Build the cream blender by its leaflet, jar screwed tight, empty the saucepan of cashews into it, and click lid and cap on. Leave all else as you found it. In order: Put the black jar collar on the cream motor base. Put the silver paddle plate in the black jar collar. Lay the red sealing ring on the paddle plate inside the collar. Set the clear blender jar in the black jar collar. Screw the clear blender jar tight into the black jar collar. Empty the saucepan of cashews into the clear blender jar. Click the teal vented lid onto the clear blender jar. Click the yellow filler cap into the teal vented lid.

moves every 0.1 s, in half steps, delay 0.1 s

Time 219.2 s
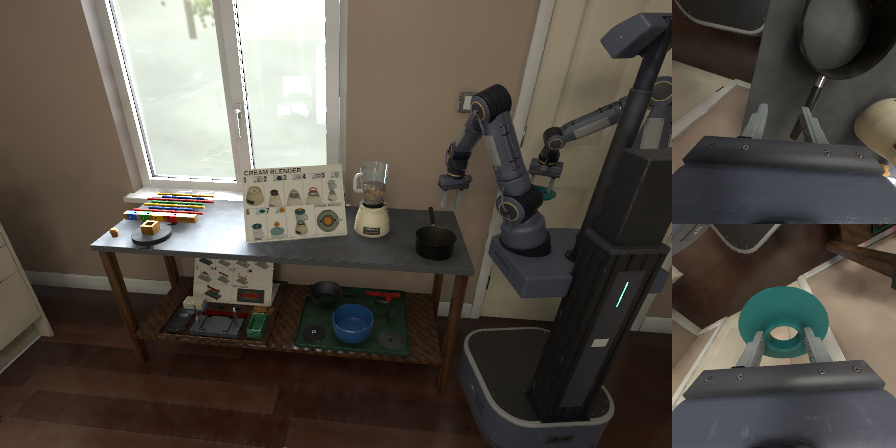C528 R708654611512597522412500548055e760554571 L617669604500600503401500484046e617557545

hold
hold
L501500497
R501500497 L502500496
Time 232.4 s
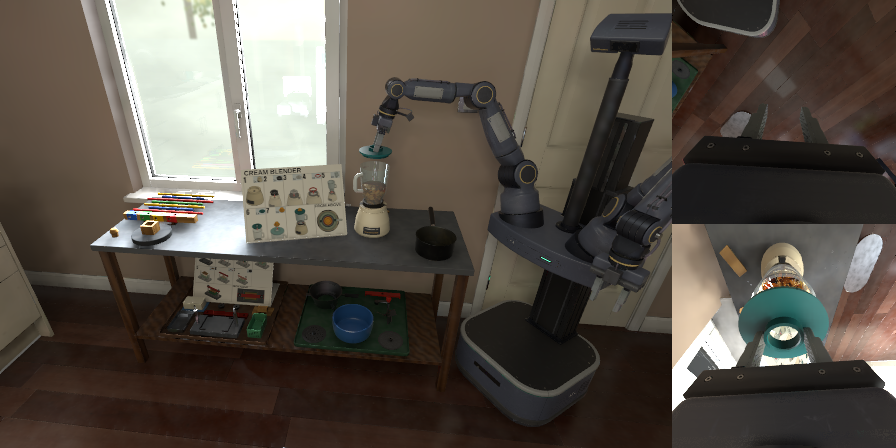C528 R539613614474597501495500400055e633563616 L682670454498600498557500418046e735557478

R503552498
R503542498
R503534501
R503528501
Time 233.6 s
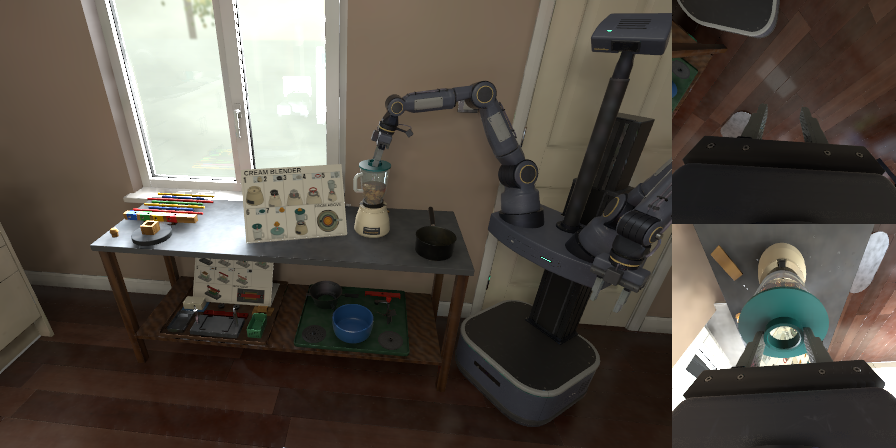C528 R540628614473596502495500400055e633563617 L683670454498600498557500418046e735557478

R503518501
R504510500
R504502500
R504494500
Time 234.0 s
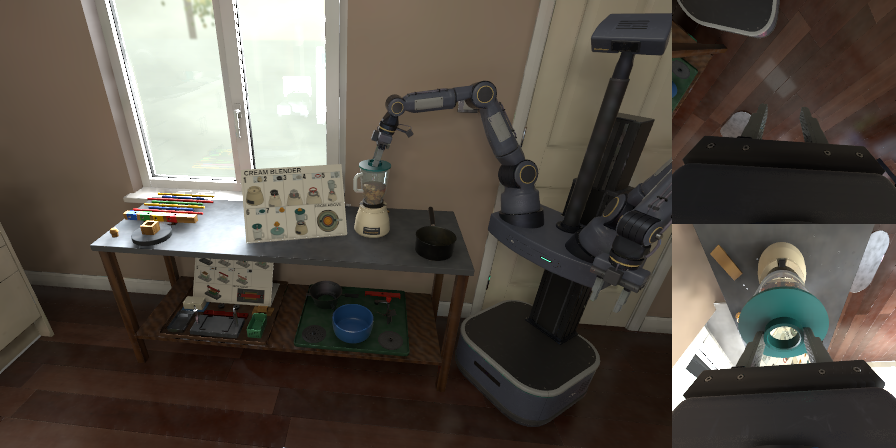C528 R540628614473596502495500400055e633563617 L682670454498600498557500418046e735557478

R504492500
hold
hold
hold
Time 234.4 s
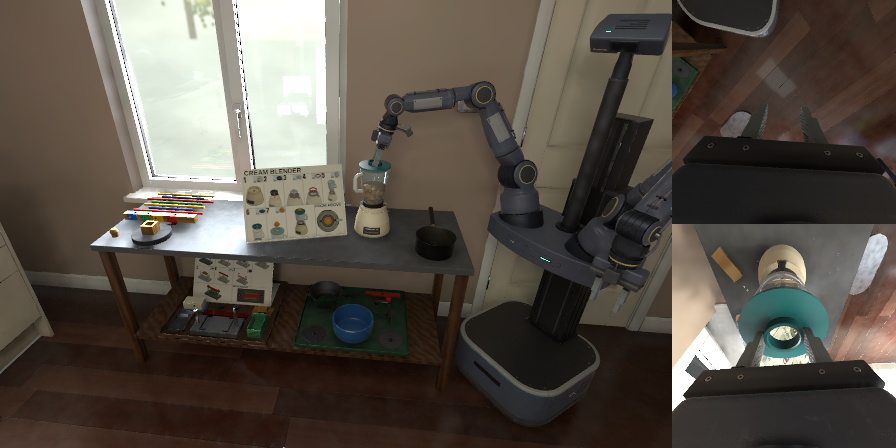C528 R540628614474597501495500400055e633563617 L682670454498600498557500418046e735557479

hold
R503498501
hold
hold
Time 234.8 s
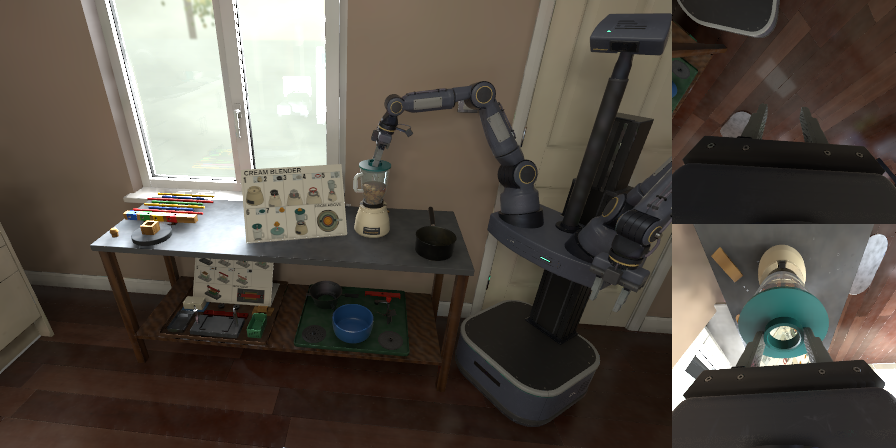C528 R540628614474597501495500400055e633563617 L682670454498600498557500418046e735557479

hold
hold
hold
hold
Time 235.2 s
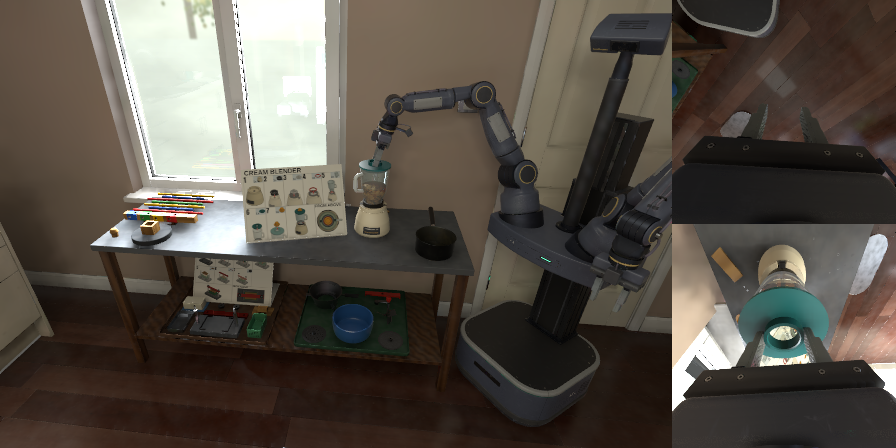C528 R540628614474597501495500400055e633563617 L682670454498600498557500418046e735557479

hold
R503498501500500500519
hold
hold
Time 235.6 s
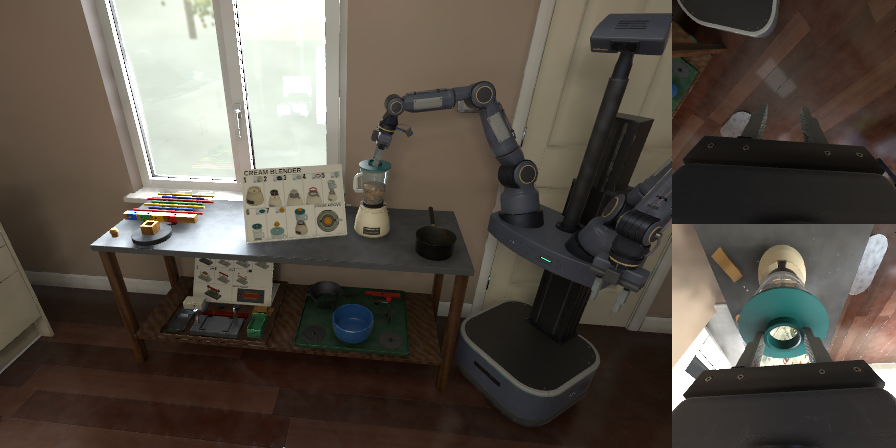C528 R540628614474597501495500400055e633563617 L682670454498600498557500418046e735557479

hold
hold
hold
R502492499
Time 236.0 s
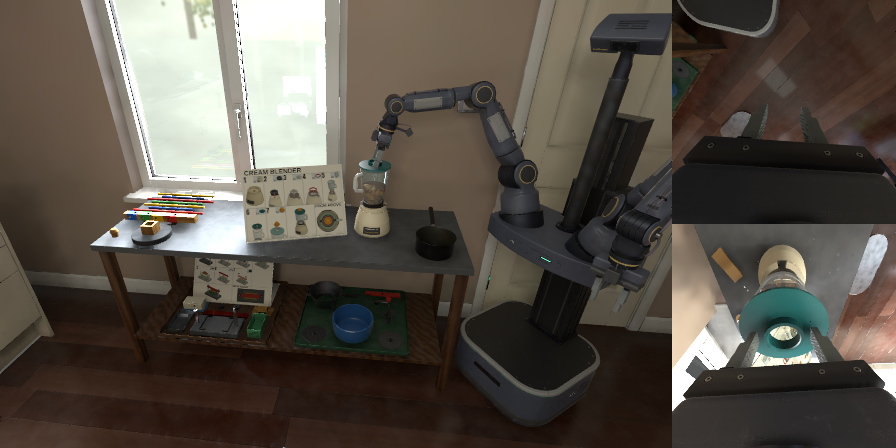C528 R540628614474597501495500400074e633563617 L682670454498600498557500418046e735557478

R503468501
R506444506
R519440523
R534452547500500500497
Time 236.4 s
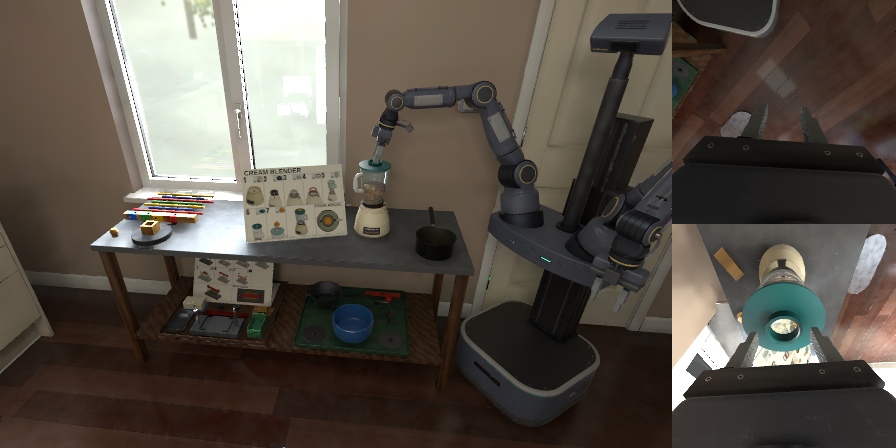C528 R540620614474597501495500400074e635562617 L682670454498600498557500418046e735557478

R550474582
R561498606
R560524623
R543544624500500500493
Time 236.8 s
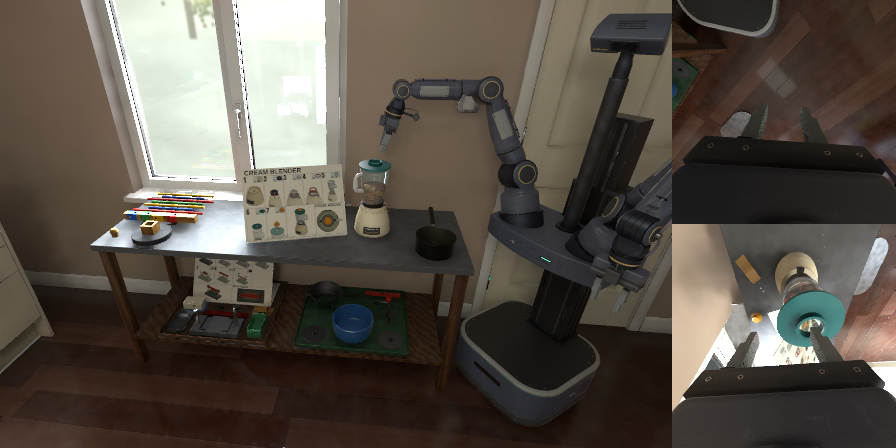C528 R549616629474597501495500400071e642559622 L682670454498600498557500418046e735557478

R517564614501500502500
R491580607501500506497
R460592588501500513500
R435598570501502521497
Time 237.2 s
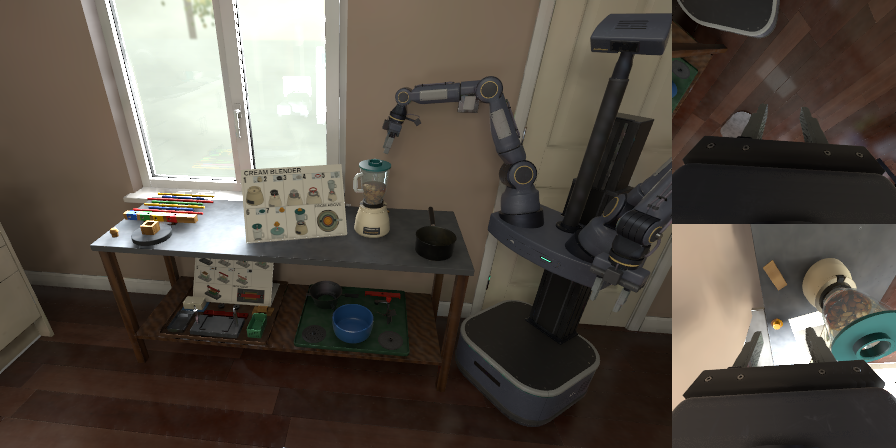C528 R553628652472596501495500400061e643560627 L682670454498600498557500418046e735557478

R413596546501502525500
R403596529502500527500
R392594512502500529500
R392590503502500529500
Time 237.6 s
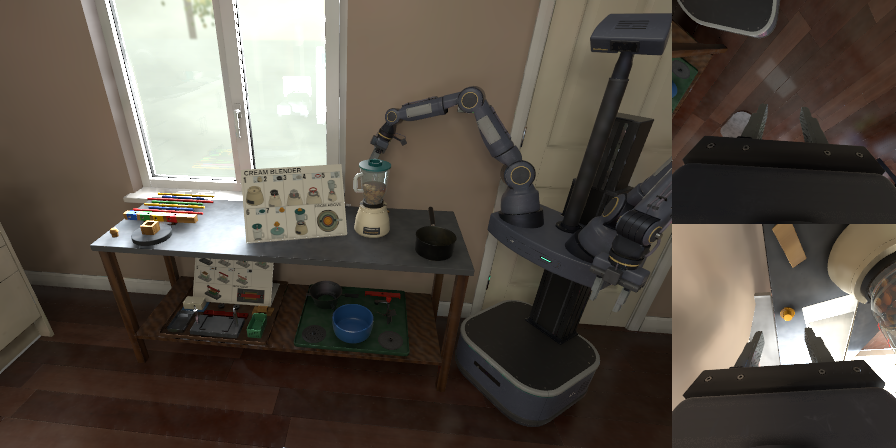C528 R537649664458591502495500400058e629570632 L682670454498600498557500418046e735557478

R391586495502500529500
R392588489502500527500
R401592488501500525500
R418586489501500521500
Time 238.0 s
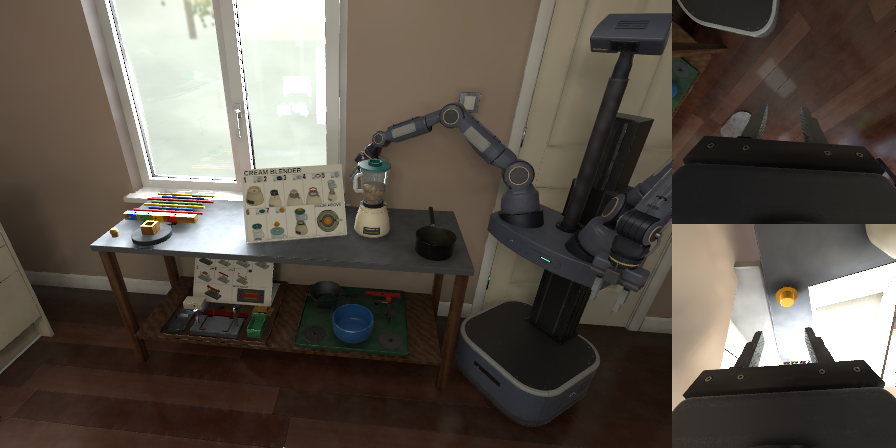C528 R515668664442581503494500400058e615587636 L682670454498600498557500418046e735557478

R445570494499502514500
R469548496501500509500
R489520497
R497504495499500503500
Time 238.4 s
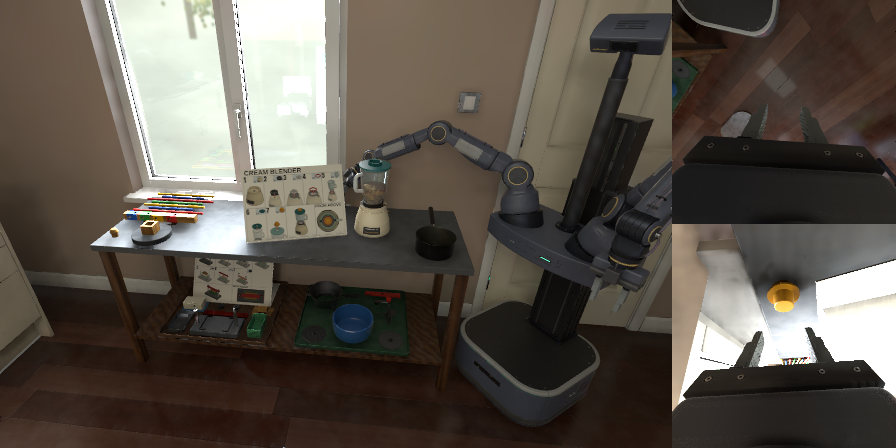C528 R503683664434575504494500400058e607603638 L682670454498600498557500418046e735557479

hold
R501496497
hold
hold
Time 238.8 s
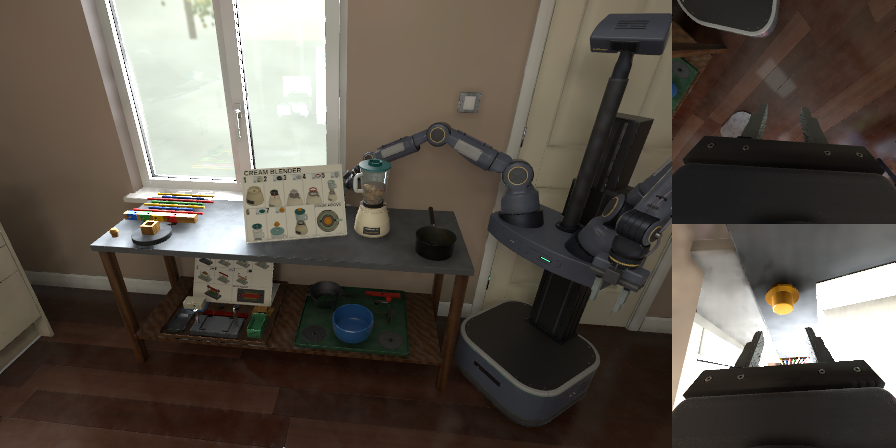C528 R502684663434575504494500400058e607604638 L682670454498600498557500418046e735557479

R502496499
R501494497
hold
hold
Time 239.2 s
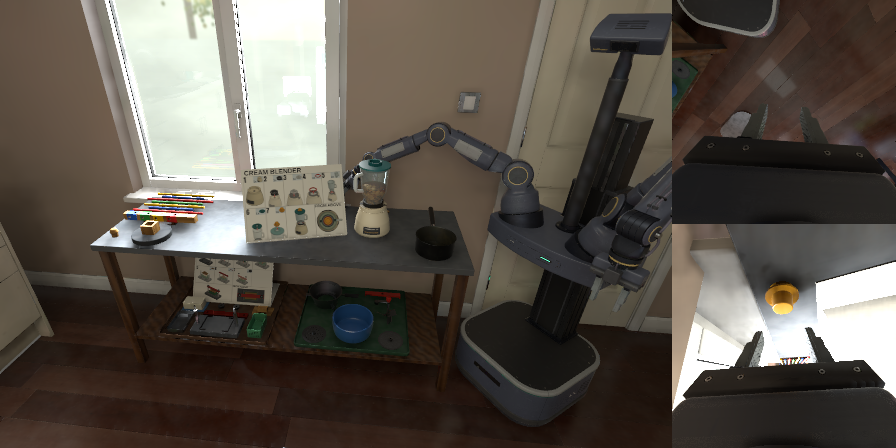C528 R502684663433575504494500400058e607604638 L682670454498600498557500418046e735557478

hold
R503520501
R501542502
R501552502
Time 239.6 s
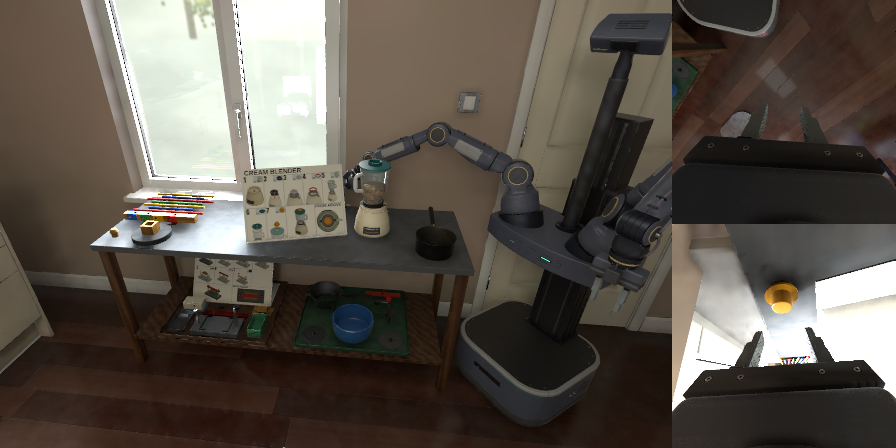C528 R502687663434575504494500400058e606607639 L682670454498600498557500418046e735557478

R500544500
R503540501
R503532501
R503520498
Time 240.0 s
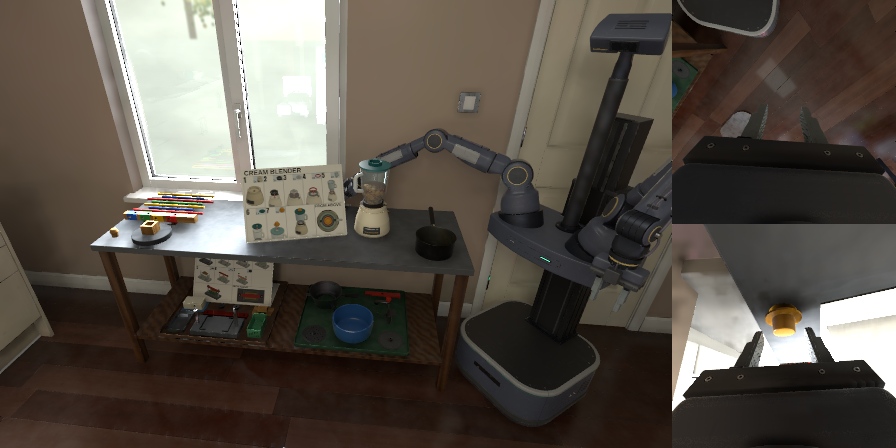C528 R502695663433575504494500400058e605612640 L682670454498600498557500418046e735557478

hold
R502498499
R502498499500500500460
R503498501500500500460
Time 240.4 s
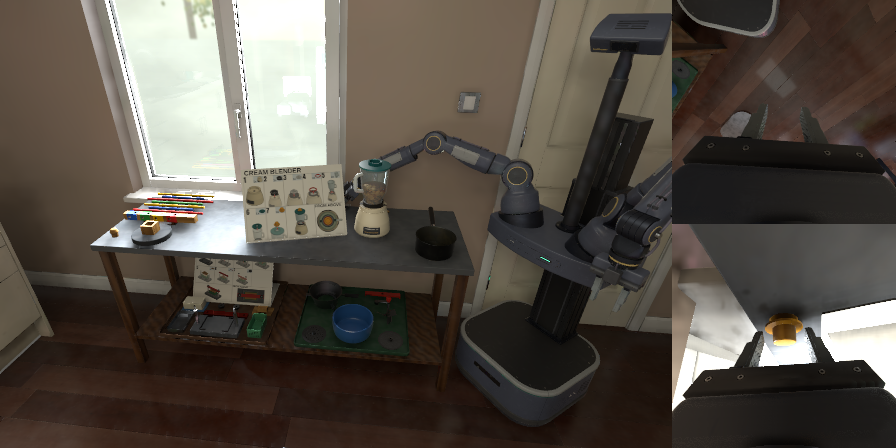C528 R502698663433575504494500400058e605614640 L682670454498600498557500418046e735557478

R502498499500500500460
hold
R502498499500500500460
R503496501500500500467
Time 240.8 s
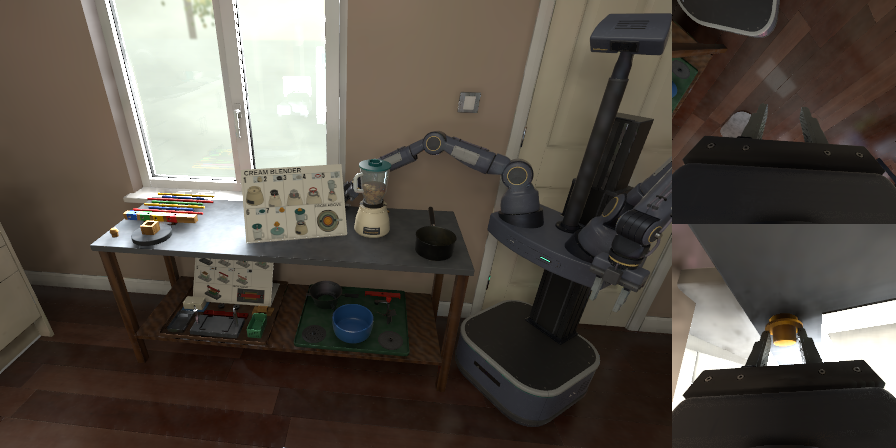C528 R502698663434575504494500400032e605614640 L682670454498600498557500418046e735557478

hold
hold
hold
hold
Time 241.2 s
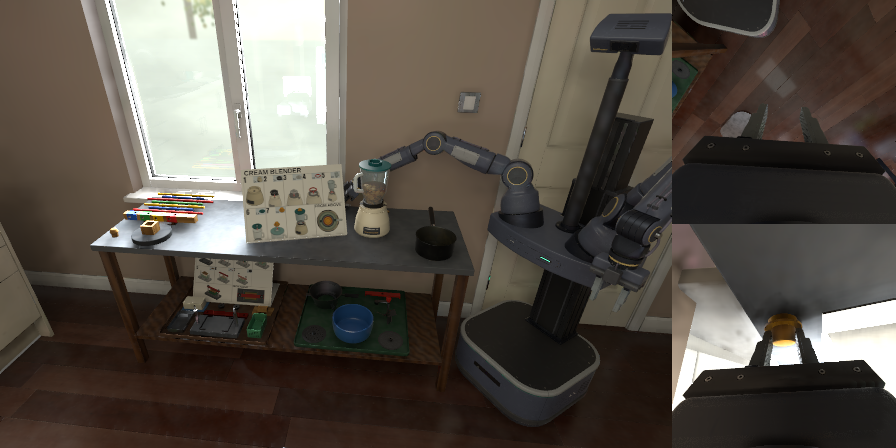C528 R502698663434575504494500400032e605614640 L682670454498600498557500418046e735557478

hold
R502470499
R504440500
R513402499
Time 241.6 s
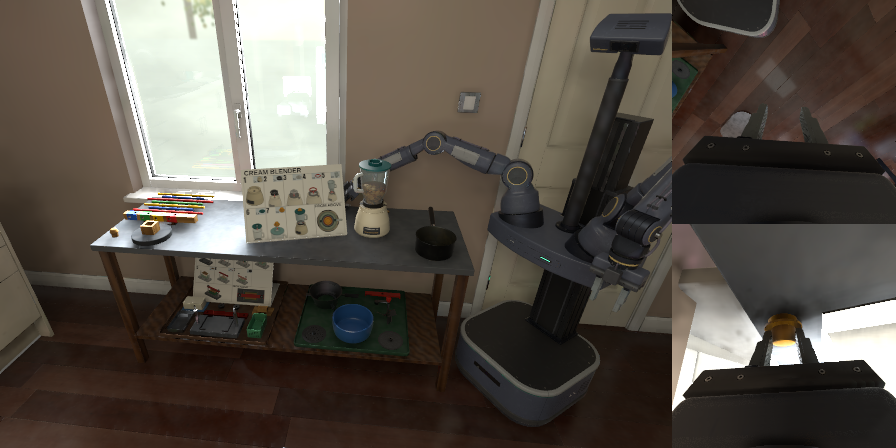C528 R502697663434575504494500400032e605613640 L682670454498600498557500418046e735557478

R525386499
R538372497
R550370493
R556374489
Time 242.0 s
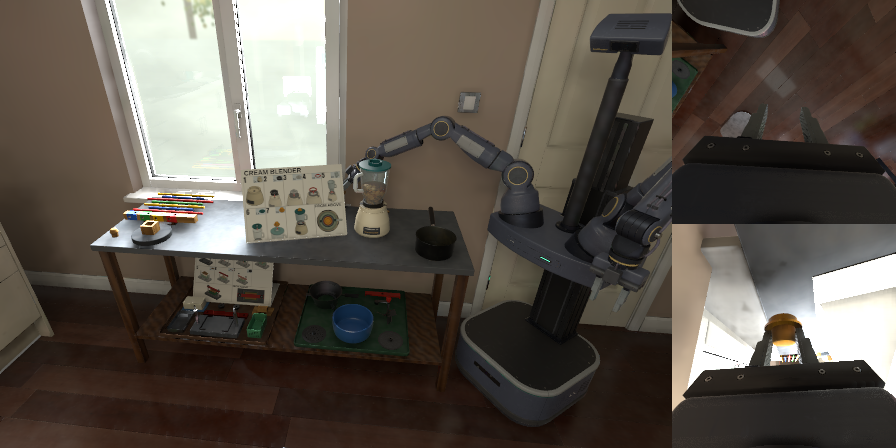C528 R507671663433574504494500400032e614590637 L682670454498600498557500418046e735557478

R561378484
R562380476
R564378470
R563380461
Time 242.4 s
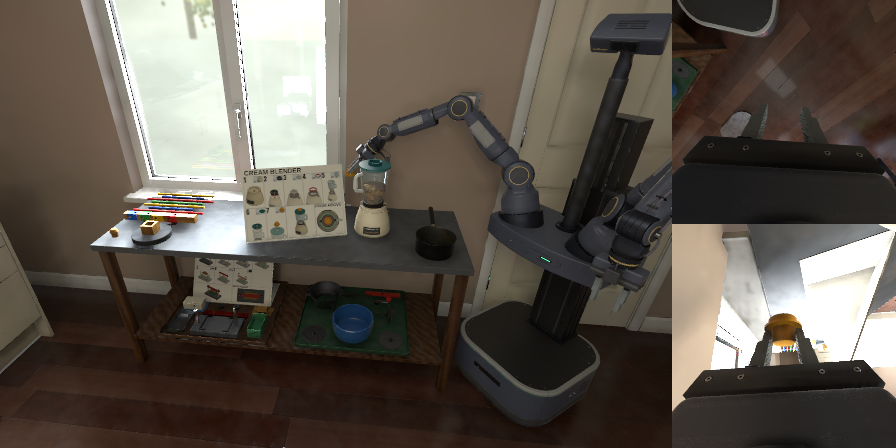C528 R518650660433574504494500400032e625575634 L682670454498600498557500418046e735557478

R560384453
R554388443
R551392434
R545398421
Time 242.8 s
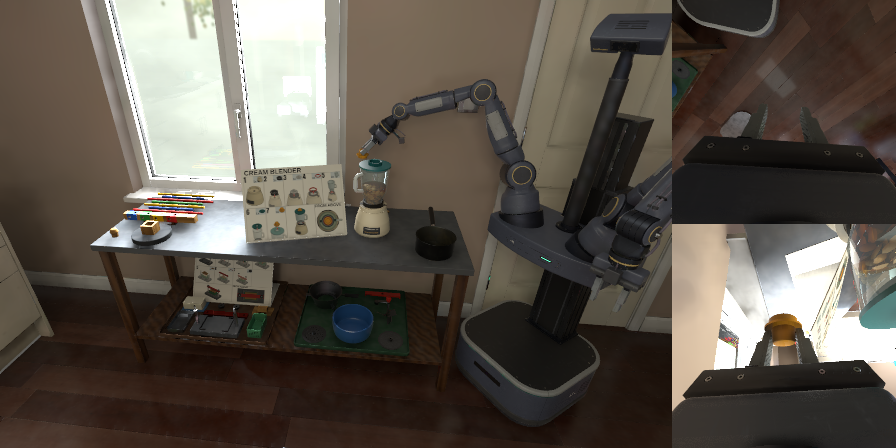C528 R531623649433574504494500400032e645559626 L682670454498600498557500418046e735557478

R538408409
R526428397
R519450390
R511486399
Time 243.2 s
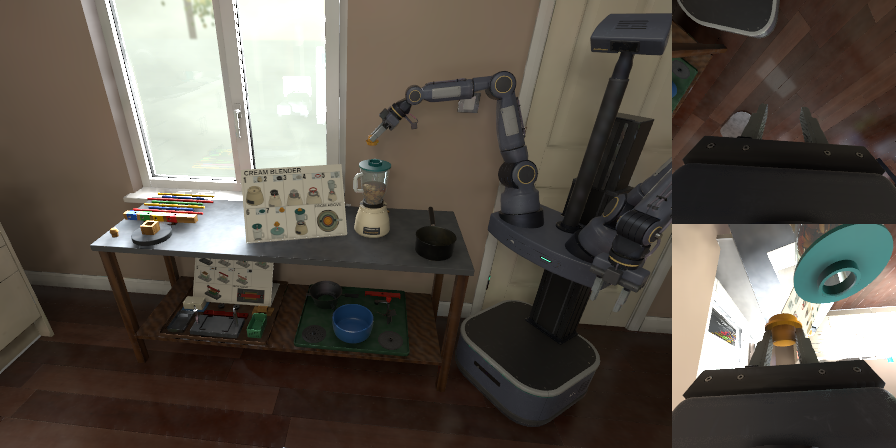C528 R538606629434575504494500400032e655555625 L682670454498600498557500418046e735557478

R506518421
R505538447
R505538474500498500500
R505526490
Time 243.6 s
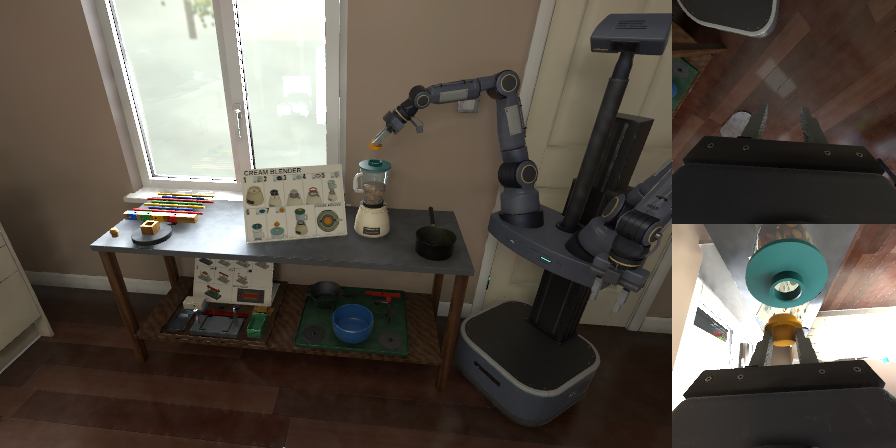C528 R539609615434575504494500400032e655555624 L682670454498600498557500418046e735557478

hold
hold
hold
hold
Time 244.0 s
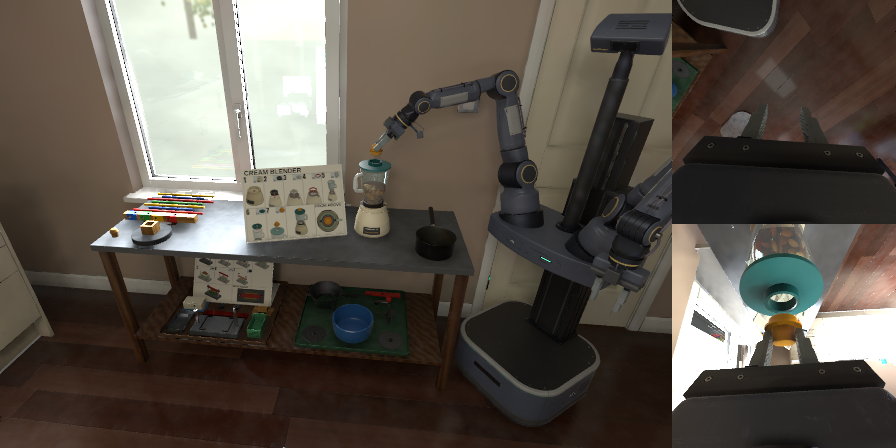C528 R539612614434575504495500400032e654555624 L682670454498600498557500418046e735557478

hold
R501500502
hold
hold
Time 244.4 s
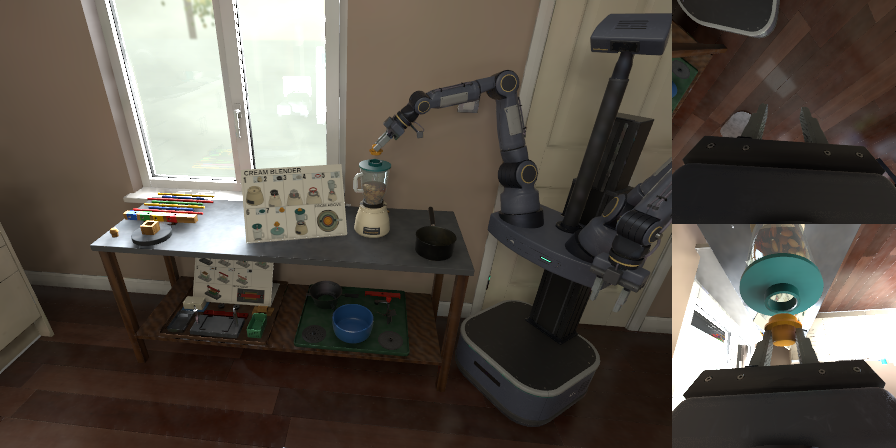C528 R539612614434575503495500400032e654555624 L682670454498600498557500418046e735557478

R503498501
hold
R503502501
R502516499
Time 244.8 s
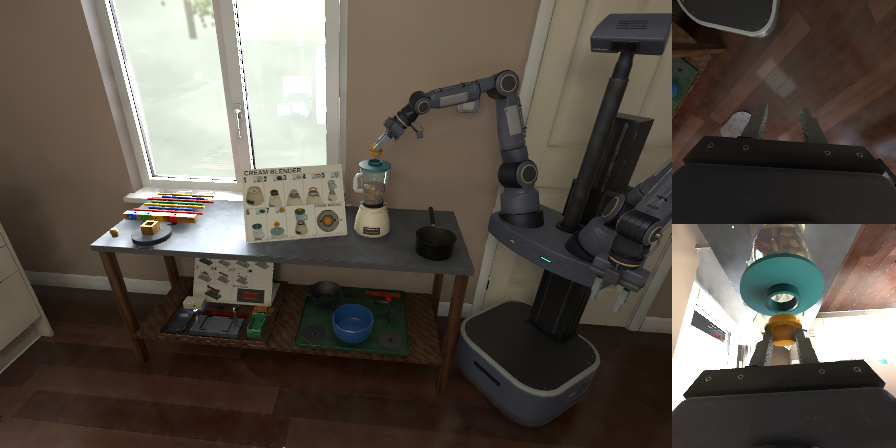C528 R539613614434575504495500400032e654555624 L682670454498600498557500418046e735557478

R502532499
R502536499
R503528501
R504520502
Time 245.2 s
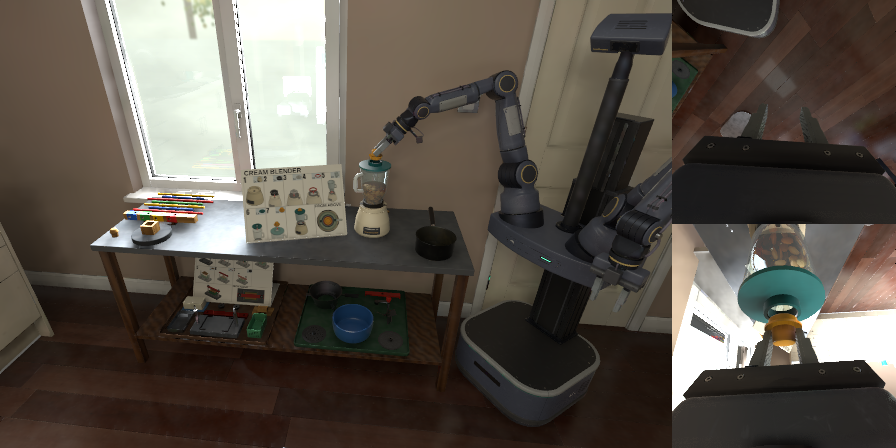C528 R539618614434575504495500400032e653555623 L682670454498600498557500418046e735557478

R503518501
R503518501
R501514502
R501512502
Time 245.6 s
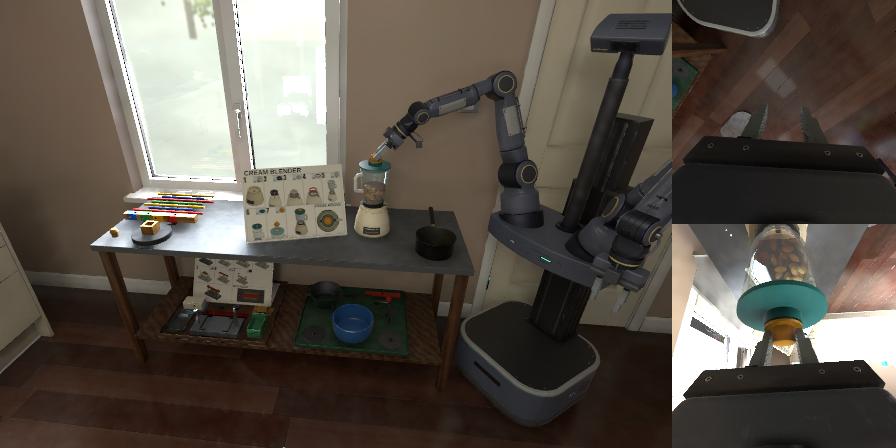C528 R539622614434575503495500400032e652555623 L682670454498600498557500418046e735557478

R503518501
R503524501
R503528501
R503528501
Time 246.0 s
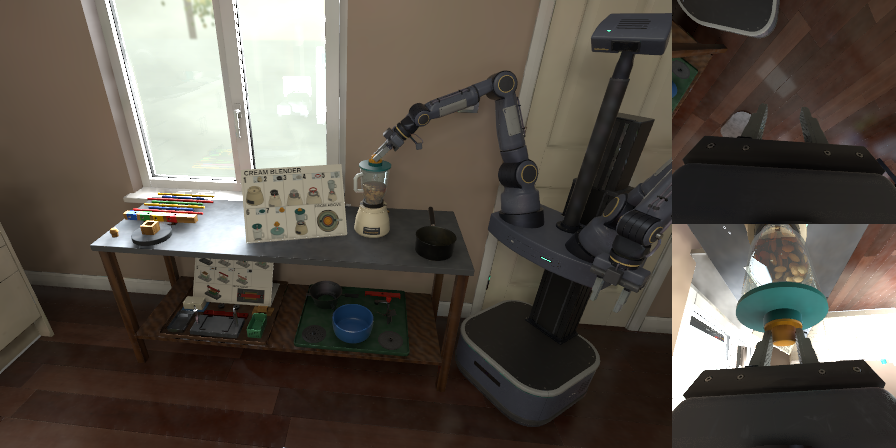C528 R539623614432573503495500400032e652555623 L683670454498600498557500418046e735557478

hold
R503520501
R503512501
R503502501
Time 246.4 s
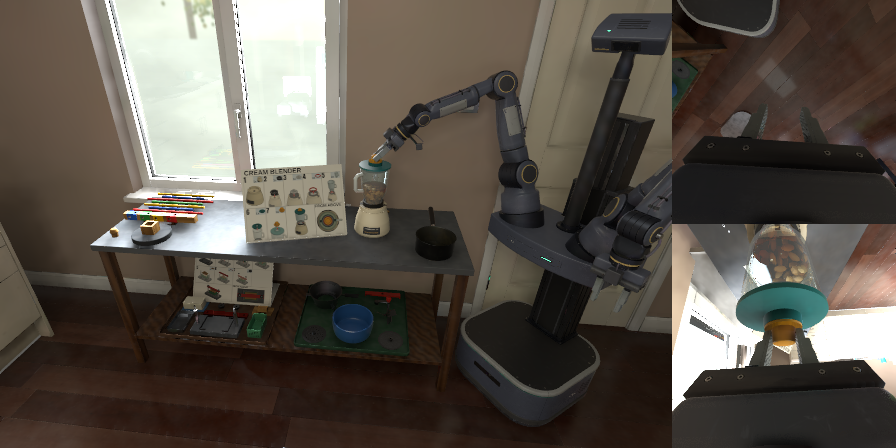C528 R539623614432573503495500400032e652555623 L683670454497600498557500418046e735557478

R503496501
R503494501
hold
hold
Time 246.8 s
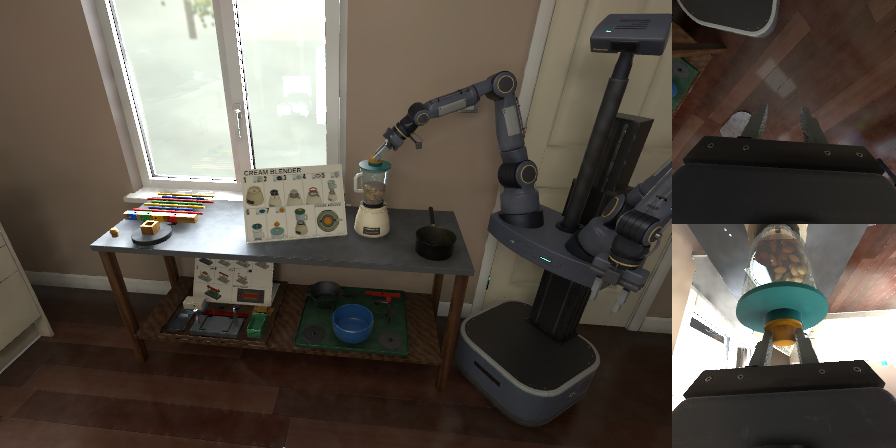C528 R539623614434575503495500400032e652555623 L682670454498600498557500418046e735557478

hold
hold
hold
hold
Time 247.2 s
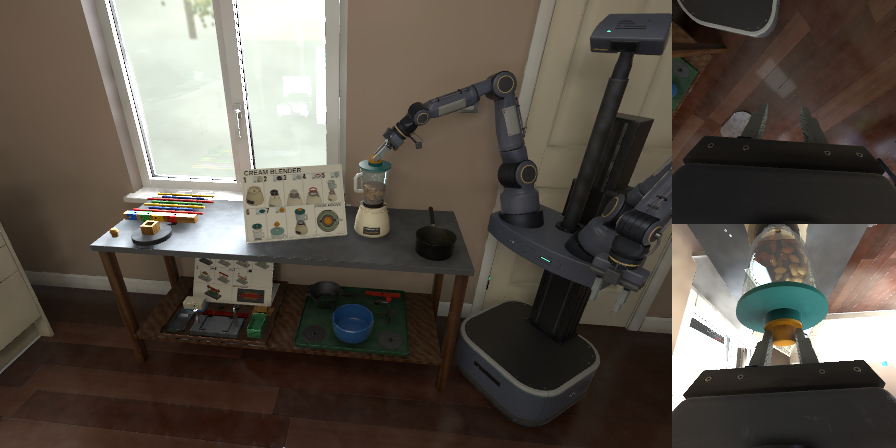C528 R539623614434575503495500400032e652555623 L682670454498600498557500418046e735557479

hold
hold
hold
hold
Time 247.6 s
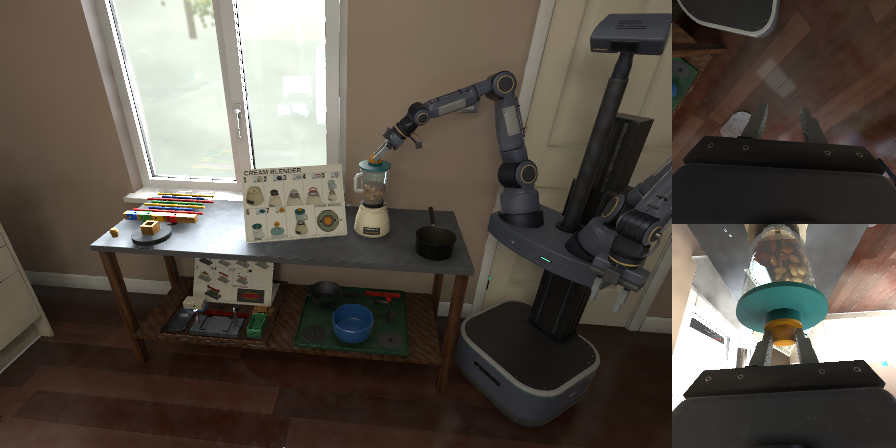C528 R539623614434575503495500400032e652555623 L682670454498600498557500418046e735557479

hold
hold
hold
hold
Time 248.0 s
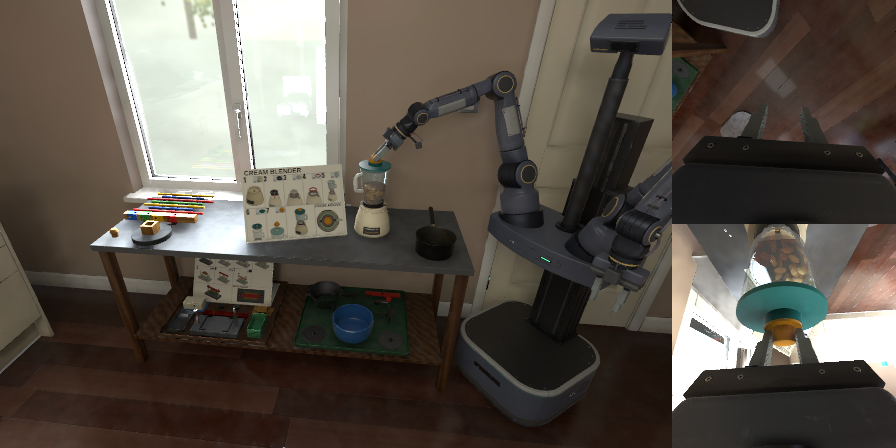C528 R539623614434575503495500400032e652555623 L682670454498600498557500418046e735557479

hold
hold
hold
R503498501500500500500
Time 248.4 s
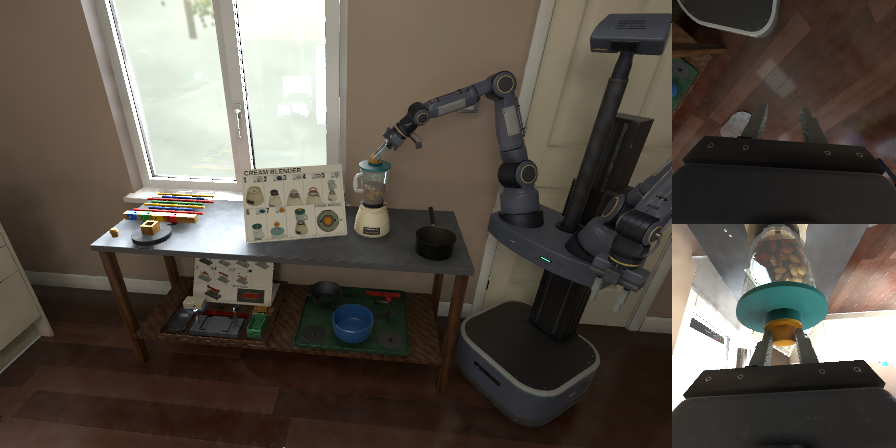C528 R539623614434575503495500400032e652555623 L682670454498600498557500418046e735557479

hold
hold
hold
hold
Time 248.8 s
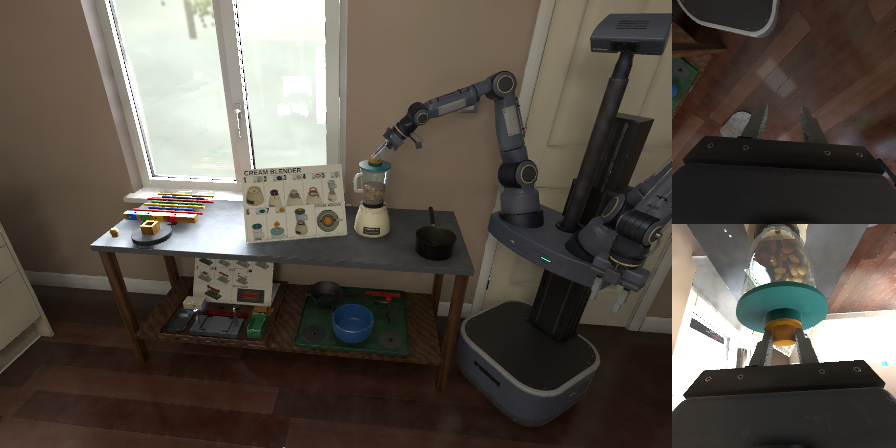C528 R539623614434575503495499400032e652555623 L682670454498600498557500418046e735557478

hold
hold
hold
hold
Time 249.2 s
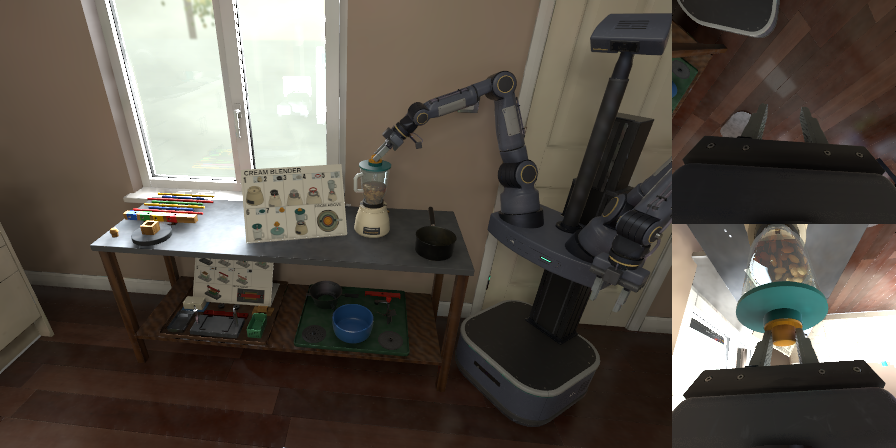C528 R539623614434575503495499400032e652555623 L682670454498600498557500418046e735557478

hold
hold
hold
R503498501500500500518
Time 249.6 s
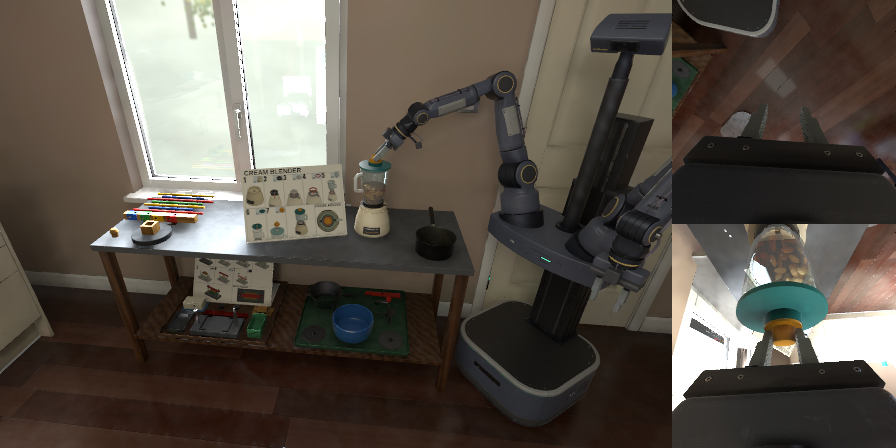C528 R539623614434575503495499400032e652555623 L682670454498600498557500418046e735557478

hold
hold
hold
hold
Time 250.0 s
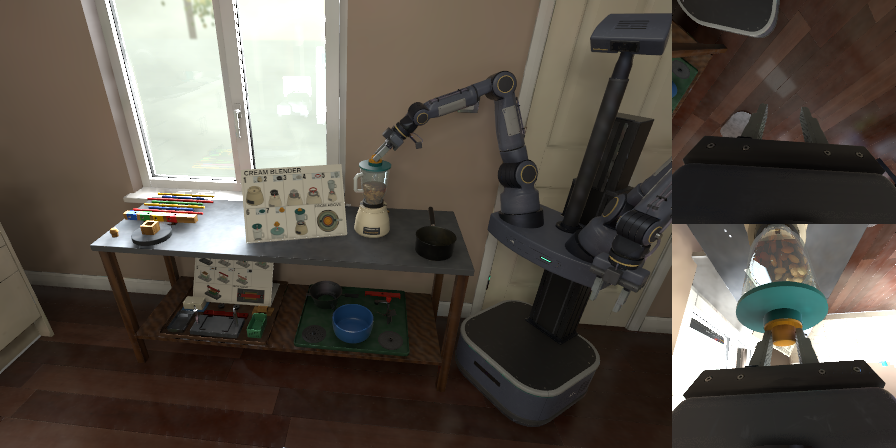C528 R539623614434575503495499400037e652555623 L682670454498600498557500418046e735557478

hold
R501496502
R501478502
R503458501501500502500
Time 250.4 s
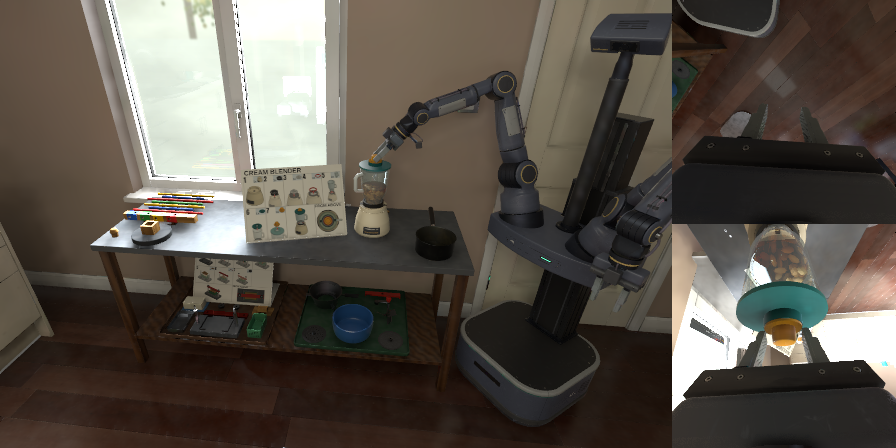C528 R539622614434575503495500400050e652555623 L682670454498600498557500418046e735557478

R518454498
R534464498
R563474496
R588482495
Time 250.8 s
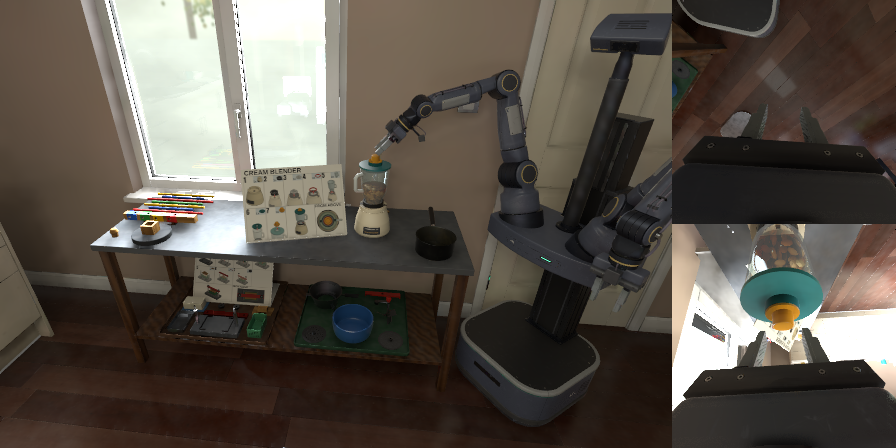C528 R543614613433574503495500400050e660554626 L682670454498600498557500418046e735557478

R605486491
R609490489
R609494489
R605496491
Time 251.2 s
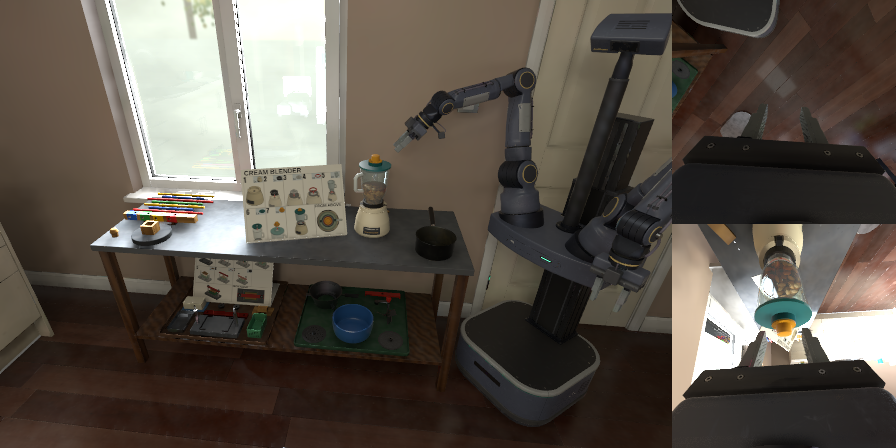C528 R561612612433574503495500400050e675554631 L682670454498600498557500418046e735557478

R588498495
R568500496
R538500497
R513500499
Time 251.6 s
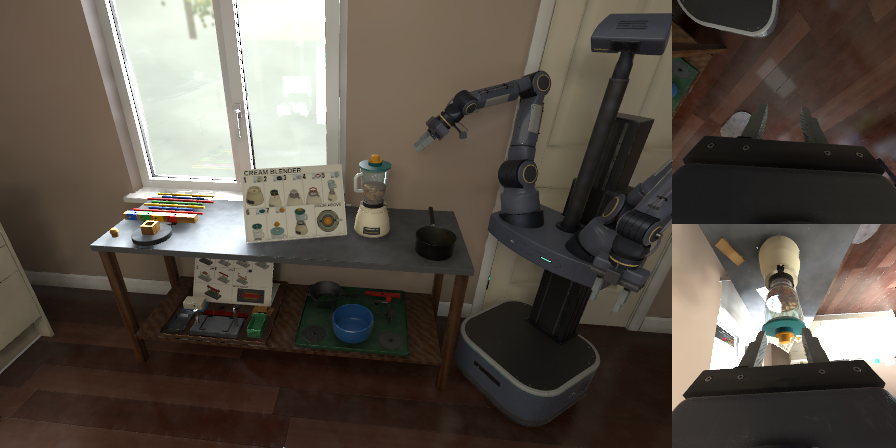C528 R581611610433574504495500400050e692558637 L683670454498600498557500418046e735557478

hold
hold
hold
hold
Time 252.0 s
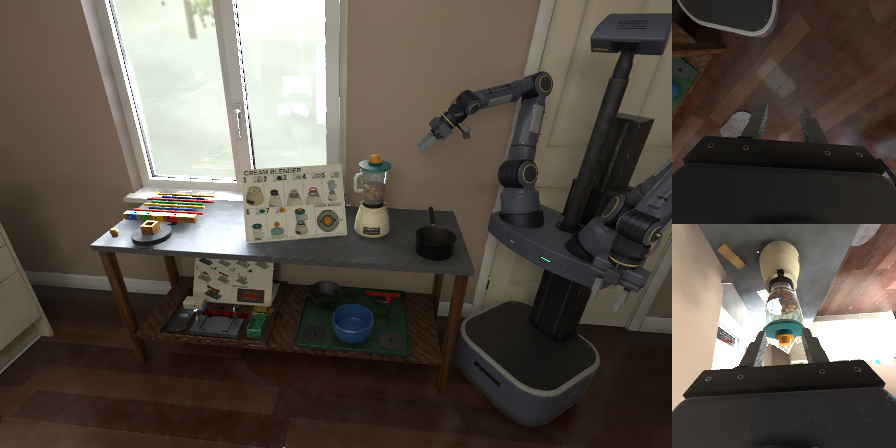C528 R581611610433574504495500400050e692558637 L682670454498600498557500418046e735557478

hold
hold
hold
hold
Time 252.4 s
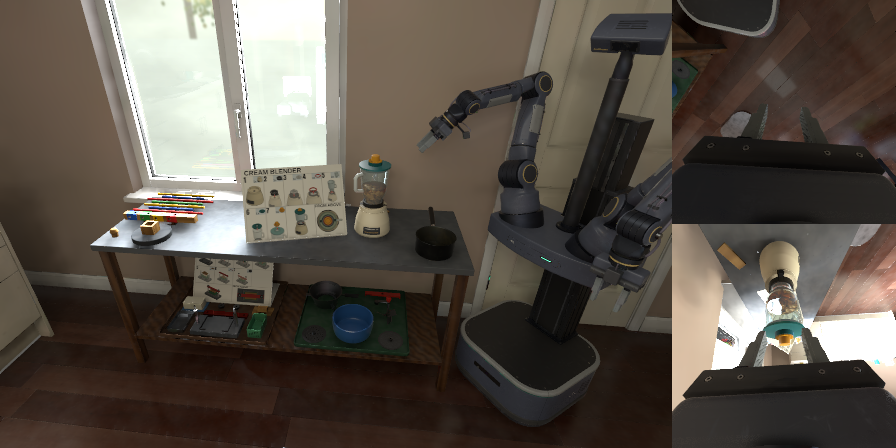C528 R581611610433574503495500400050e692558637 L682670454498600498557500418046e735557478

hold
hold
hold
hold
